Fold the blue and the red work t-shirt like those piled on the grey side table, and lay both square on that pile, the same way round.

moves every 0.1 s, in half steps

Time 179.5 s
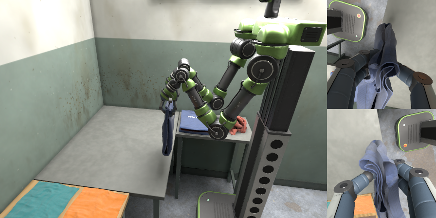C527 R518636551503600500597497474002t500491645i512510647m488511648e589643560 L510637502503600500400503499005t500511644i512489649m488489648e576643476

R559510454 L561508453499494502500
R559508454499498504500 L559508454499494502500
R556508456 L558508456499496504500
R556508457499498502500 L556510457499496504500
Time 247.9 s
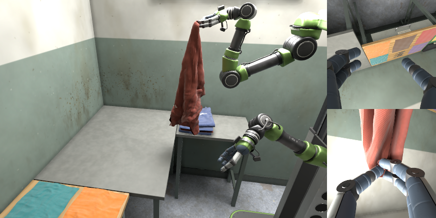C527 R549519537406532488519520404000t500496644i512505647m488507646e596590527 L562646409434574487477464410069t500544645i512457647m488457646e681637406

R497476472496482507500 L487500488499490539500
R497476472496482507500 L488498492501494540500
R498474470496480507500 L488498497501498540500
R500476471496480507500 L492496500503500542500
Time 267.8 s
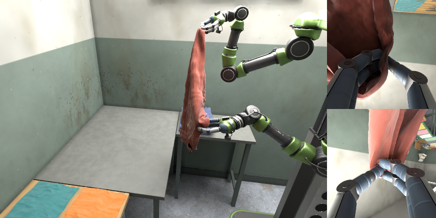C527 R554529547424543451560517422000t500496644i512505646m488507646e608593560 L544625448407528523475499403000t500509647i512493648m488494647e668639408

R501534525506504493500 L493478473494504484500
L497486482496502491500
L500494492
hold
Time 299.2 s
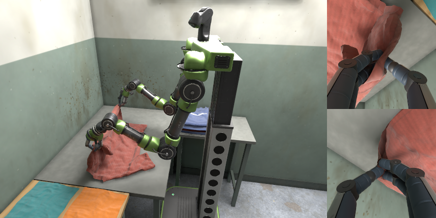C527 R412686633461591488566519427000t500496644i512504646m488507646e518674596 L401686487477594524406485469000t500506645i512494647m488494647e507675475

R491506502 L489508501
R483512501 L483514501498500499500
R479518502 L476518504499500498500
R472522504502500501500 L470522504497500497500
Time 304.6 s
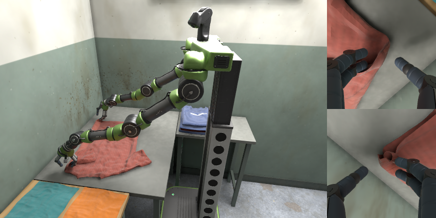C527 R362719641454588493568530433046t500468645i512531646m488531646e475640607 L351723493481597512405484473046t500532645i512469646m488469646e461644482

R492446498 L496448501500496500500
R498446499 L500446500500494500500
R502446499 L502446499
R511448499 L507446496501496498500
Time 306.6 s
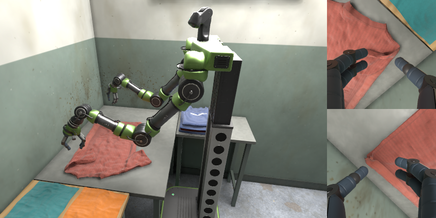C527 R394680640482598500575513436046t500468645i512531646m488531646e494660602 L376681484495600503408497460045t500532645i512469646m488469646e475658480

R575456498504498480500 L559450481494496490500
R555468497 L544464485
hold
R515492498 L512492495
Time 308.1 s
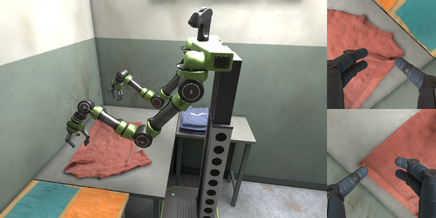C527 R404675640491600501577508436046t500468645i512531646m488531646e495661602 L383675481500600500409500459045t500532645i512469646m488469646e476659480

R502502501 L502502499
R502516499e496514501 L502516499e496514501
R502534499e496532499 L502536499e496532501
R502554499e498550499 L502554499e498548501
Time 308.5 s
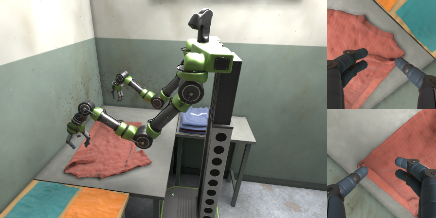C527 R404678640491600501577508436046t500468645i512531646m488531646e495662602 L384678481500600500409500459045t500532645i512469646m488469646e476661480

R502566499e501556498 L502566501e500556500
R502564501e501556498 L502564501e500556500
R502560499e498554499 L502560499e498554501
R502552499e496552501 L502552499e496552501
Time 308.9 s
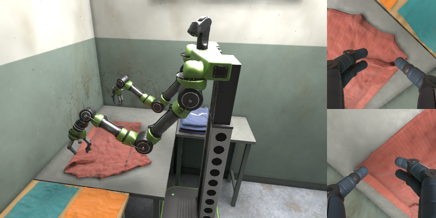C527 R404688640491600501577508436046t500468645i512531646m488531646e496671602 L383688481500600500409500459045t500532645i512469646m488469646e477670480

R502542499e491550502 L502542499e491550502
Re491536502 Le489534501
hold
hold
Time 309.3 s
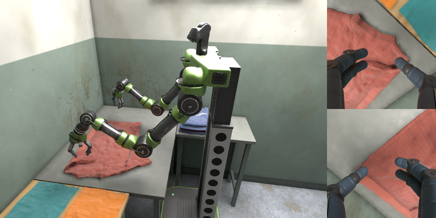C527 R404692640491600501577507436046t500468645i512531646m488531646e495678602 L383692481500600500409500459045t500532645i512469646m488469646e476677480

hold
hold
R494504498501500502500 L505504505
R484508500501498504500 L505508512
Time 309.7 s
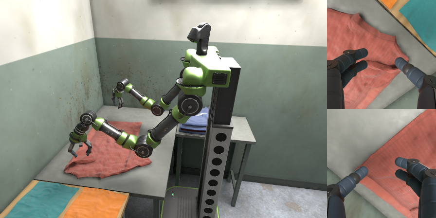C527 R404693640490600501577508436046t500468645i512531646m488531646e495678602 L384693482500600500409500459045t500532645i512469646m488469646e476677480

R473514499502496507500 L509512521
R465518498501496511500 L509514527500502500500
R459520499503496513500 L511516534
R452524499504496516500 L512518539500504500500
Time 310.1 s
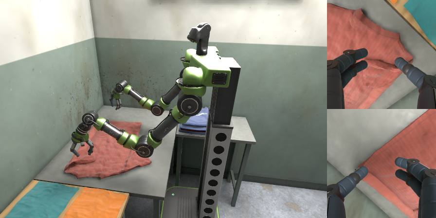C527 R398696640485599502578513438046t500468645i512531646m488531646e494678602 L385695486500600500409500459045t500532645i512469646m488469646e477678481

R447526497503494518500 L513520541
R441528496503494519500 L514522546500504500500
R438530497505494520500 L516524548
R437530497505494520500 L516524548500504500500
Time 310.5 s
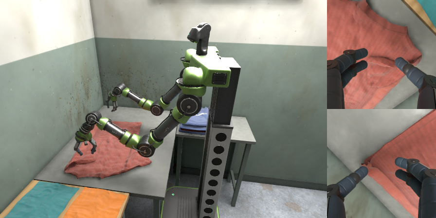C527 R388700640476597503578521441046t500468645i512531646m488531646e493677602 L387699493500600500408500461045t500532645i512469646m488469646e480679484

R437532497505494520500 L515524550
R438530497505494520500 L516524548500504500500
R441530496505494520500 L516524548
R443528496505494518500 L515522544500504500500
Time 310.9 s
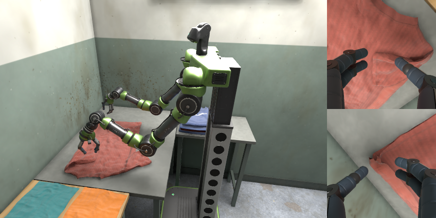C527 R378705640466594505577530444046t500468645i512531646m488531646e492676601 L389702501500600500407500463045t500532645i512469646m488469646e482680487

R449524498503494518500 L514520539
R453522497504494516500 L511516534
R461518497503496513500 L510514530500502500500
R469516498503498511500 L509512526
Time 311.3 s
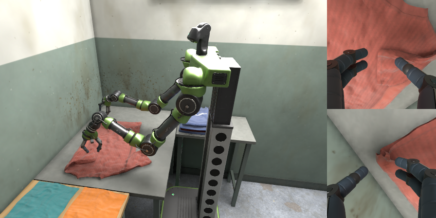C527 R370709640459591506576537447046t500468645i512531646m488531646e489674601 L390705506500600500407500464045t500532645i512469646m488469646e484681489

R482508499 L506508516500502500500
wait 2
R501498498
L502498499
hold
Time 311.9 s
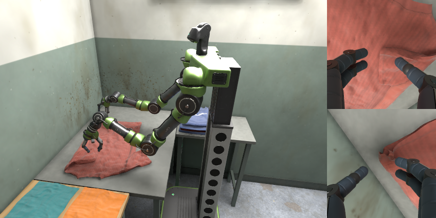C527 R368710640457590506575540447046t500468645i512531646m488531646e488673601 L391706508500600500406500465045t500532645i512469646m488469646e484681490

R502498499
R506498500 L507498498 B502500500
R513498497 L513498497 B505500500
R519498497 L519500497 B508500500
R524500496 L524500496 B510500500
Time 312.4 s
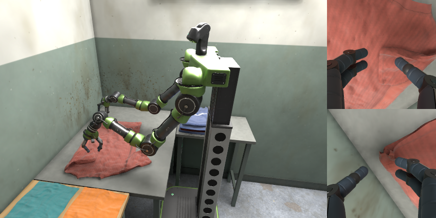C527 R368710640457590506575540447046t500468645i512531646m488531646e488674601 L390706508500600500406500465045t500532645i512469646m488469646e484682489

R530498496 L531500494 B513500500
R537500494 L537498494 B514500500
R539498494 L539498494 B514499500
R539498494 L539500494 B513499500
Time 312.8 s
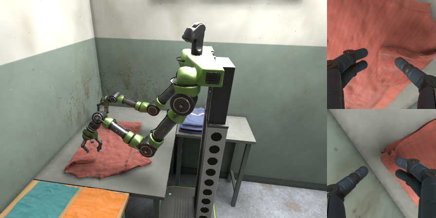C527 R367710640457590506575540447046t500468645i512531646m488531646e486678601 L390706508500600500406500465045t500532645i512469646m488469646e482684489

R537496494 L537498494 B513500500
R533498495 L533500495 B511500500
R524496494 L524498494 B508500500
R518498497 L518498497 B504500500
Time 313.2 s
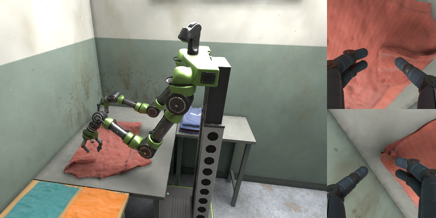C527 R367710640457590506575540447046t500468645i512531646m488531646e486681601 L390706508500600500406500465045t500532645i512469646m488469646e481686489

hold
R509496498 L509498498
hold
hold
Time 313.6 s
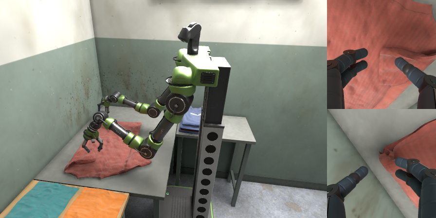C527 R368710640457590506575540447046t500468645i512531646m488531646e487682601 L391706508500600500406500465045t500532645i512469646m488469646e482687489

hold
hold
hold
hold
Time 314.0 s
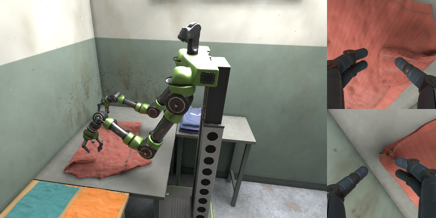C527 R368710640457590506575540447046t500468645i512531646m488531646e487682601 L391706508500600500406500465045t500532645i512469646m488469646e482687489

R501498498498506501500 L500498500500492500500
R498498499495510503500t500508499i500494499m500494499 L498500499500484500500
R494498498493516504500t500503500i500497500m500497500 L496502501500476500500
R492498500491520504500t500509498i500493499m500492499 L493502502500472500500
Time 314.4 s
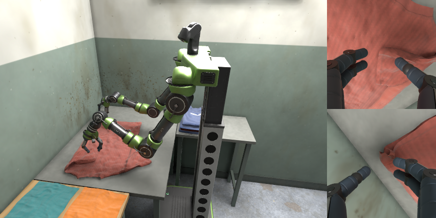C527 R367710640456590506572539442038t500473645i512527646m488528646e486681600 L390706508500600500410500457045t500532645i512469646m488469646e481686490

R492500500489524503500t500498501i500501501m500500501 L493504502500468500500
R492500500486526504500 L491504502500464500500
R490500499486528504500 L491504502500460500500
R490500499486530506500i500501500 L489504503499458502500
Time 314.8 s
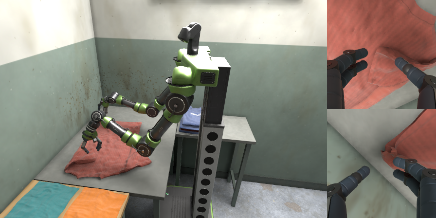C527 R366710640455589506562536430040t500471646i512528647m488527647e484680600 L389707509500600500420500441045t500532645i512469646m488469646e478685491

R488502499486532506500m500501500 L489506501499456502500
R488504499484532506500 L489508503499454502500
R488504499484532506500 L489510503500454500500
R490506499484532506500 L491512504500454500500
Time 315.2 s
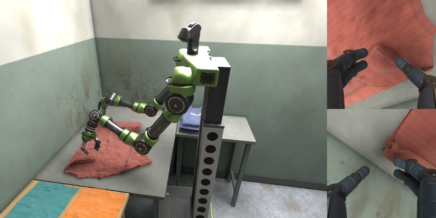C527 R363711640453588506548531418040t500471646i512528647m488528647e482678600 L387709509500600500436500423045t500532645i512469646m488469646e475682493

R490508499484532506500 L489514503500454500500
R490508499484530506500 L491514502500456500500
R490508499484528504500 L491516502500458500500
R490510497486526504500 L491518502500462500500
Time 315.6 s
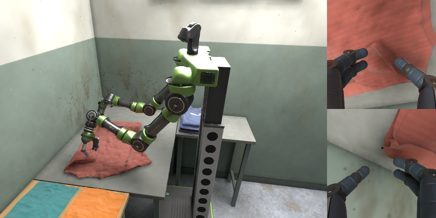C527 R362713640452587506533525409040t500471646i512528647m488528647e479676599 L385711510500600500456500410045t500532645i512469646m488469646e471679495

R492512498486524504500 L491518502500466500500
R492510500489522503500 L494518500500470500500
R494512500491518504500 L496520499500474500500
R496512499493514502500 L496520499500478500500
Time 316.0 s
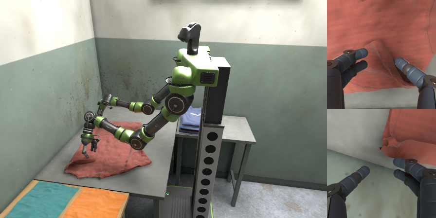C527 R360715640451587507522520404040t500471646i512528647m488528647e476674599 L383715510500600500472500404045t500532645i512469646m488469646e468677496

R498514499495510503500 L498522499500484500500
R499514498496508501500 L500522500502488501500
R501514498 L500522500
R501514498 L500522500
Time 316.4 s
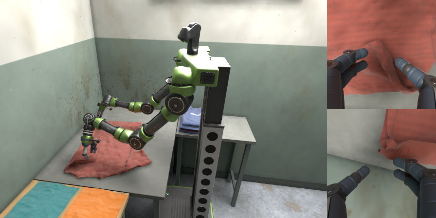C527 R359718640450587507517517403040t500471646i512528647m488528647e475673599 L383718510500600500478500402045t500532645i512469646m488469646e467676497

R502518499 L502522499
R502518499 L502524499
R502520499 L502524499
R504520499 L502524499
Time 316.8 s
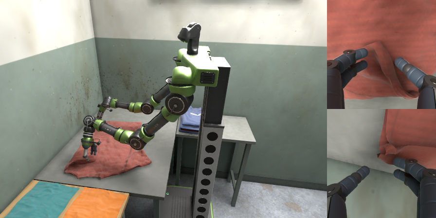C527 R359721640451587507517517403040t500471646i512528647m488528647e475673599 L383722510500600500478500402045t500532645i512469646m488469646e467677496

R502520499 L502524499
R502520499 L502522499
R502518499 L502520499
R502516499 L502520499
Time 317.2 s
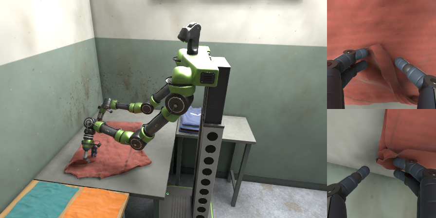C527 R359724640451587507517517403040t500471646i512528647m488528647e475673599 L383726510500600500478500402045t500532645i512469646m488469646e468677496

R502514499 L502518499
R502512499 L502514499
L500508500
hold
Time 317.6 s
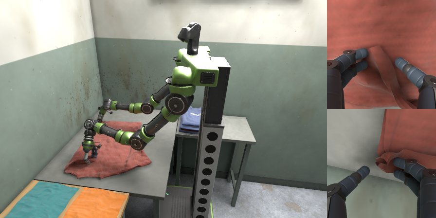C527 R359726640450587507517517403040t500471646i512528647m488528647e474673599 L383728510500600500478500402045t500532645i512469646m488469646e468677496

hold
L502500499
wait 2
R506500500t500505500i500495500m500494500 L502500499t500496500i500504500m500504500
R509502498 L502502499
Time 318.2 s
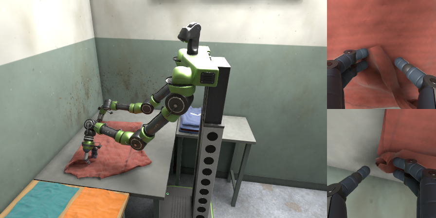C527 R360726640451587507517517403036t500473646i512526647m488526647e475673599 L383729510500600500478500402042t500530645i512471646m488470646e468677496

Rt500505500i500495500m500494500 Lt500496500i500504500m500504500
Rt500505500i500495500m500494500 Lt500496500i500504500m500504500
Rt500505500i500495500m500494500 Lt500496500i500504500m500504500
Rt500505500i500495500m500494500 Lt500496500i500504500m500504500
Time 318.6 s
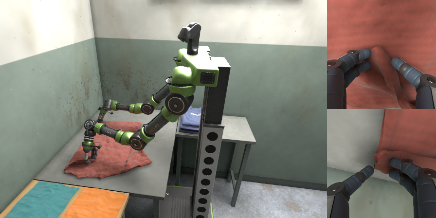C527 R360727640451587507517517403024t500479646i512521647m488519647e475674599 L383729510500600500478500402033t500525645i512475646m488475646e468677496

Rt500505500i500495500m500494500 Lt500496500i500504500m500504500
Rt500505500i500495500m500494500 Lt500496500i500504500m500504500
Rt500505500i500494500m500494500 Lt500496500i500504500m500504500
Rt500505500i500494500m500494500 Lt500496500i500504500m500504500
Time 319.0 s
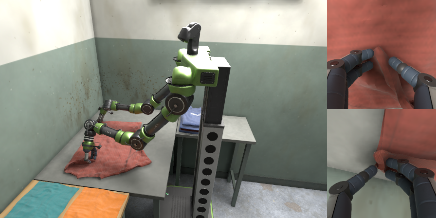C527 R360727640451587507517517403012t500485646i512515647m488512647e475674599 L383729510500600500478500402024t500520645i512480646m488479646e468677496

Rt500505500i500494500m500494500 Lt500496500i500504500m500504500
Rt500505500i500494500m500494500 Lt500496500i500504500m500504500
Rt500505500i500494500m500494500 Lt500496500i500504500m500504500
Rt500505500i500494500m500493500 Lt500496500i500504500m500504500
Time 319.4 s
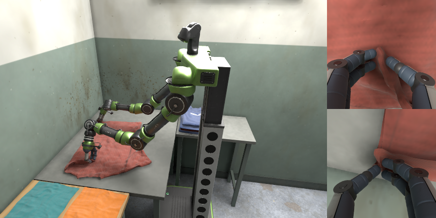C527 R360727640451587507517517403000t500491646i512509647m488506647e475674599 L383729510500600500478500402015t500516645i512484646m488484646e468677496

Rt500505500i500494499m500494499 Lt500496500i500504500m500504500
Rt500506500i500493499 Lt500496500i500504500m500504500
Rt500506499i500493499 Lt500496500i500504500m500504500
Rt500507496i500493497m500493497 Lt500496500i500505500m500504500
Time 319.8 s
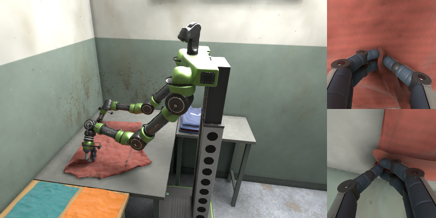C527 R360727640451587507517517403000t500494647i512506648m488503647e475674599 L383729510500600500478500402006t500511645i512488646m488488646e468677496

Rt500519489i500484492m500484492 Lt500496500i500505500m500504500
Rt500529481i500475486m500476486 Lt500496500i500505500m500504500
Rt500530479i500473484m500476485 Lt500496500i500505500m500504500
Rt500529481 Lt500495500i500505500m500504500
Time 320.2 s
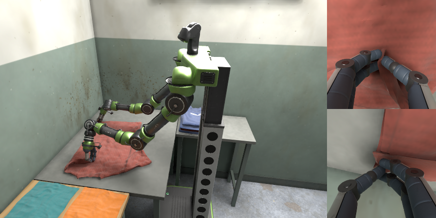C527 R360727640451587507517517403000t500502642i512501646m488496644e475674599 L383729510500600500478500402000t500508646i512492647m488491647e468677496

Rt500526482i500474485 Lt500495500i500506500m500505500
Rt500520486i500480488m500483490 Lt500494500i500507500m500506500
Lt500498499i500507499m500507499
Lt500496498i500505498m500506498
Lt500484492i500513493m500512494
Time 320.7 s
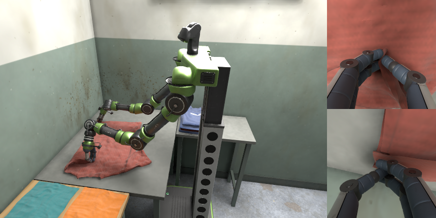C527 R360727640451587507517517403000t500503641i512499645m488494643e475674599 L383729510500600500478500402000t500508647i512495648m488494648e468677496

Lt500473485i500521489m500520490
R504496499 L502496499t500465477i500528483m500526484
R506494500 L504494499m500526485
R511490499499500498500 L509490498
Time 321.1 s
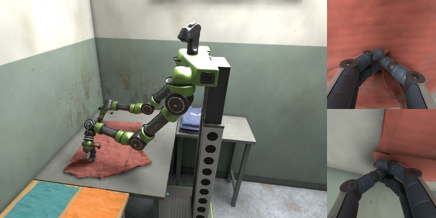C527 R361727640451587507517517403000t500503641i512499645m488493643e475674599 L383728510500600500478500402000t500505646i512495648m488495647e468677496

R515488498 L511486499t500468478
R517484499499500496500 L513482497
R519484499499500496500 L515480498
R521482500500500494500 L517480499
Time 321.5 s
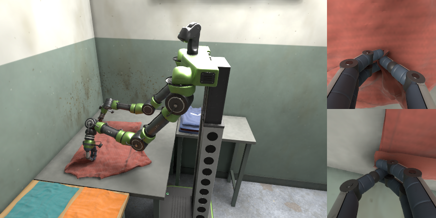C527 R363725640453588506518516403000t500503641i512499645m488493643e477675599 L385726510500600500478500402000t500505646i512495648m488495647e469678496

R523482498500500494500 L517480499
R523482498500500494500 L517478499
R523480498500500494500t500492505i500505502m500511504 L517478499
R521482500 L515478498
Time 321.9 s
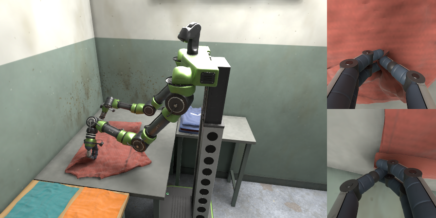C527 R366722640456589506518515403000t500501643i512502646m488496644e479676599 L387723510500600500478500402000t500505646i512495648m488495647e471679496

R519484499499500496500t500493504m500510503 L515480500
R517486499499500496500t500493502 L513484499
R515488498m500507502 L511486499
R511490499t500492502i500502500 L509490498
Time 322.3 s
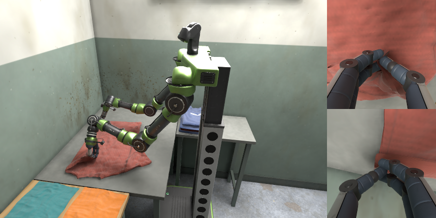C527 R369720640457590505519515403000t500501642i512503647m488498644e480677599 L389721510500600500478500402000t500505646i512495648m488495647e472680495

R507494498501500498500t500494502i500501500
Rt500494502
R502496499t500494502i500501500
hold
Rt500494502
hold
Rt500493502m500508503
Ri500502501
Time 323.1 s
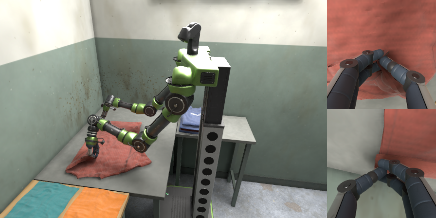C527 R369720640458591506519515403000t500500641i512503646m488497643e480677599 L389720510500600500478500402000t500505646i512495648m488495647e472680495

R501500496501496498500t500489502i500506501m500513504
R497502495500488494500t500479503i500516502m500523505
R496504493501482488500t500471503i500522502m500531505
R494506490502476484500t500472504i500520501
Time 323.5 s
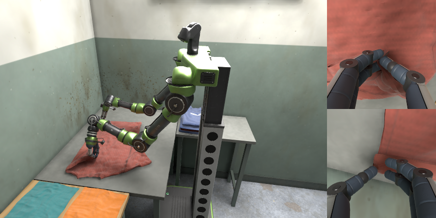C527 R369721639461592503525514404022t500479643i512518647m488518647e479677599 L389720510500600500478500402000t500505646i512495648m488495647e472680495

R497508489503472482500t500486501i500512500m500517501
R495508488505468483500t500496501i500505500m500506500
R494506490505464481500t500500501m500501500
R492506492505462481500t500502501
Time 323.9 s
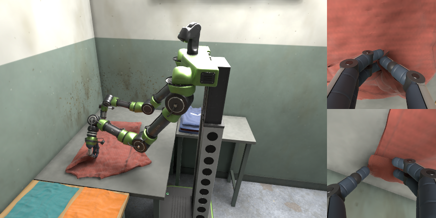C527 R368722638471596500542513410038t500471645i512526647m488527648e476674600 L389720510500600500478500402000t500505646i512495648m488495647e472680495

R491504493505460481500i500499499m500498499
R491502493507458481500
R491502495509458484500t500501500
R490498497509460484500t500501500m500499500
